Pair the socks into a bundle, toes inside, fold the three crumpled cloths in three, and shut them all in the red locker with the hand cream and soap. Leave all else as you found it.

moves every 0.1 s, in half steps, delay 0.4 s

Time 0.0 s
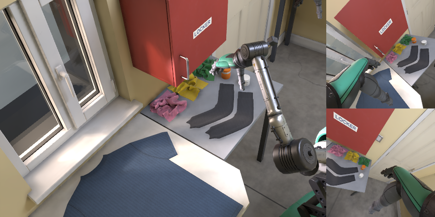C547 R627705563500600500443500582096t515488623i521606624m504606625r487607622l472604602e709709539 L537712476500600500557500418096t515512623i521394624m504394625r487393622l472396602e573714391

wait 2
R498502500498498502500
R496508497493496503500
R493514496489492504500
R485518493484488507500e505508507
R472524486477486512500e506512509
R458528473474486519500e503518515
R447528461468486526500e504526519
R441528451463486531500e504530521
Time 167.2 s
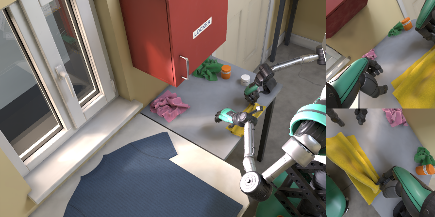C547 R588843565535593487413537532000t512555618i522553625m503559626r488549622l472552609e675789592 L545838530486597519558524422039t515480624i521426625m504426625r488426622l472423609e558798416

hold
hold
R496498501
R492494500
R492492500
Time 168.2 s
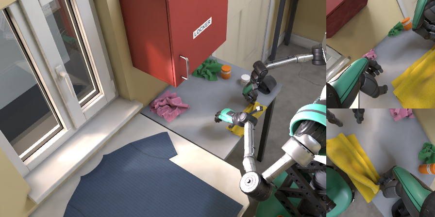C547 R588841565544588483418547532000t512555618i521553625m503559626r488549622l472552609e669789591 L545838530486597519558524422039t515480624i521426625m504426625r488426622l472423609e558798416

R500498500502500502500t506471507i500510500m502503498r500509500l500507500
R500498500501500504500t507480504i500505500m501500499r500502500l499504500
R500496502501500504500t501490501i500507500m500506500r500506500l500508500
R500496502501500504500t499501499i500502500m500503500r500502500l500505500
R500498500501500504500t498499499i500506500m500508500r500507500l500509500
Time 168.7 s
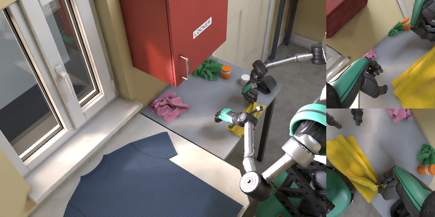C547 R587840566543589484417546532004t514540623i521558625m504559626r487559622l473558609e668788591 L545838530486597519558524422039t515480624i521426625m504426625r488426622l472423609e558798416

R500498500501500504500t499501499i500502500m500503500r500503500l500503500
R500498500501500504500t499494500i500507500m500507500r500507500l500507500
R500498500501500504500t499498500i500502500m500502500r500503500l500502500
R500498500501500504500t500493500i500507500m500507500r500507500l500507500
R500498500501500504500t500498500i500502500m500502500r500502500l500502500
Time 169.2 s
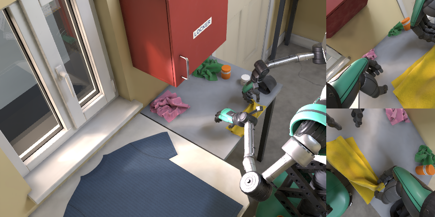C547 R586840566539591485415542533024t516527624i521566625m504566625r487566622l472569609e670788592 L545838530486597519558524422039t515480624i521426625m504426625r488426622l472423609e558798416

Rt500493500i500507500m500507500r500507500l500507500
R500500500502502502500
hold
hold
hold
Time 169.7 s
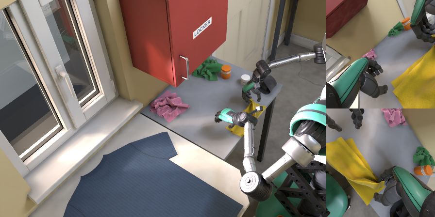C547 R586839566535592486414538533036t515521624i521573625m504573625r487573622l472575609e671788592 L545838530486597519558524422039t515480624i521426625m504426625r488426622l472423609e558798416

hold
R507496497503498507500
R511494494505498513500
R516494493507498518500
R518494491508496522500
R521494488509496526500
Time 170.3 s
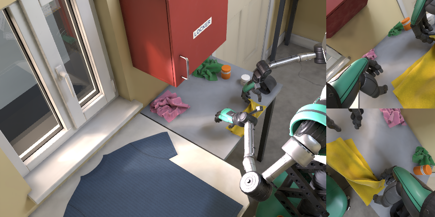C547 R586839566534593486413537534045t515517624i521577625m504577625r487578622l472580609e672788592 L545838530486597519558524422039t515480624i521426625m504426625r488426622l472423609e558798416

R523494488509498528500
R523496488509498528500
R521496488509498528500
R521500488509498526500
R523502488509500524500
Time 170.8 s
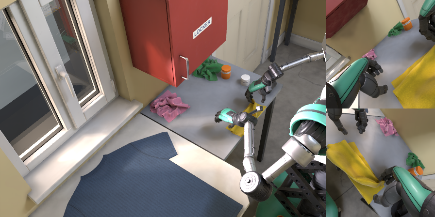C547 R590838564515599495407516534045t515517624i521577625m504577625r487578622l472580609e683787593 L545838530486597519558524422039t515480624i521426625m504426625r488426622l472423609e558798416

R523504488509500526500
R523506486509500528500
R523508486509500526500
R521508488509500526500
R519508487507500524500
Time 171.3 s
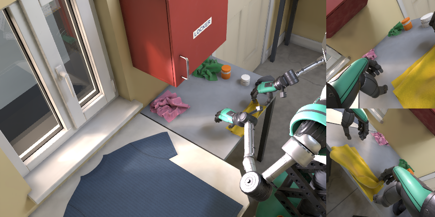C547 R595837561490599504406489533046t515517624i521577625m504577625r487578622l472580609e697786592 L545838530486597519558524422039t515480624i521426625m504426625r488426622l472423609e558798416

R518508489506500520500
R514506493505500515500
R509504494504500511500
R505502497503500507500
hold
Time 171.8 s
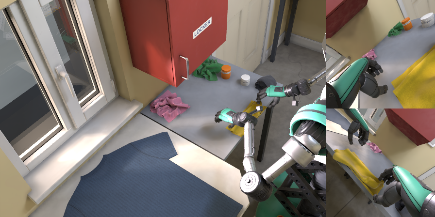C547 R599839558467594512412465532046t515517624i521577625m504577625r487578622l472580609e709785588 L545838530486597519558524422039t515480624i521426625m504426625r488426622l472423609e558798416

hold
R500500500
L500498500500502500500t500503500i500498500m500498500r500497500l500498500
L504498501500508500500
L510500502498516502500i500498500m500498500l500498500
L514500503496522501500t501503500i500497500m500497500r500497500l500497500
L514498503494524499500
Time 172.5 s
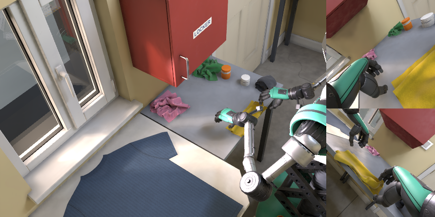C547 R601840557460591514415458530046t515517624i521577625m504577625r487578622l472580609e712785586 L545838530486597519558524422039t515480624i521426625m504426625r488426622l472423609e558798416

L515498505494528499500t500504500i500496500m500496500r500496500l500496500
L519500506494532499500t500502500i500498500m500498500r500498500l500498500
L521500506492534498500t500504500i500496500m500496500r500496500l500496500
L521498506492534498500t500502500i500498500m500498500r500498500l500498500
L523498507492536498500t500505500i500495500m500495500r500495500l500495500
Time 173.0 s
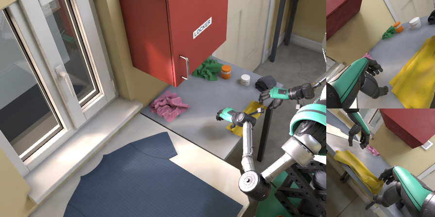C547 R601840557460591514415458530046t515517624i521577625m504577625r487578622l472580609e712785586 L547838530488598518546522414047t515484624i521422625m504422625r488421622l472420609e556795415

L523498507492536498500t500502500i500498500m500498500r500498500l500499500
L523498509494536499500t500505500i500495500m500495500r500495500l501498500e482482517
L523500509494536499500t500502500i500498500m500498500r500499500l501499500
L523498509492536498500t500505500i500495500m500495500r500495500l500495499
L523498509492534498500t500502500i500498500m500498500r500498500l500498499
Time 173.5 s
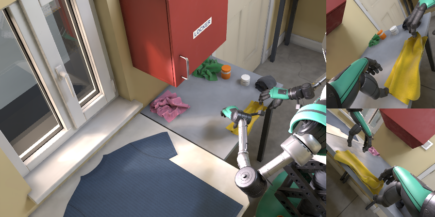C547 R601840557460591514415458530046t515517624i521577625m504577625r487578622l472580609e712785586 L553838532494599514516515402056t515489624i521418625m504418625r488417622l472414610e552790417

L523498509494532499500t500506500i500495500m500495500r500495500l500495498
L523500509494532499500t500502500i500498500m500498500r500498499l500498499
L518500510494528499500t500506500i500495500m500495500r500495499l500496499
L518500510494524499500t500502500i500498500m500498500r500498500l500499500
L516498509496520501500t500506500i500495500m500495500r500495500l500496498
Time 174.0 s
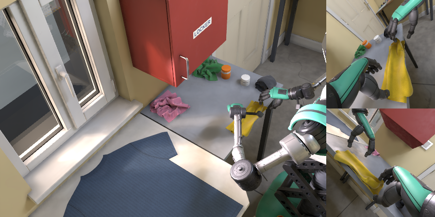C547 R601840557460591514415458530046t515517624i521577625m504577625r487578622l472580609e712785586 L560837534499600508483508402067t515494624i521412625m504412625r488411622l472410609e549787423

L515498507496516501500t500502500i500498500m500498500r500498500l500498499
L513500507498512500500t500505500i500495500m500495500r500495500l500495498
L511502508
L507506507500502500500
L507512507
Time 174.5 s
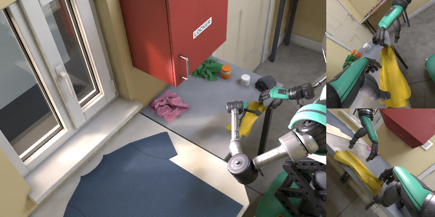C547 R601840557460591514415458530046t515517624i521577625m504577625r487578622l472580609e712785586 L565838536500600503459503409077t515500624i521407625m504407625r487406622l472406607e547788430

L507520507
L507524507
L503526505
L502526502
L502520502
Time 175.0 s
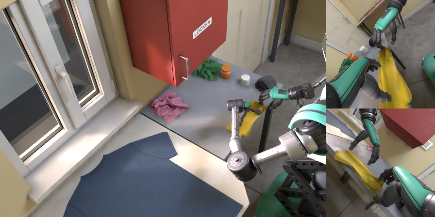C547 R601840557460591514415458530046t515517624i521577625m504577625r487578622l472580609e712785586 L568839538501600502454502411087t515505624i521402625m503402625r487401622l472402605e547789434

L502516500
L500514500
L500512500
L500508500
L500506500
